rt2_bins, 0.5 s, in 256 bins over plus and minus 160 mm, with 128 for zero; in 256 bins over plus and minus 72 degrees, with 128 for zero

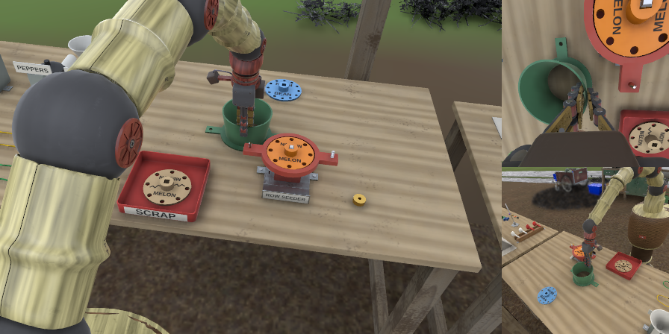R 776 -209 77, 12 -2 -99, -99 10 -12, 7. Camera -123 -202 829, 71 -3 -71, 2 -100 5

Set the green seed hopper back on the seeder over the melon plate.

0 124 124 200 128 128 128 255
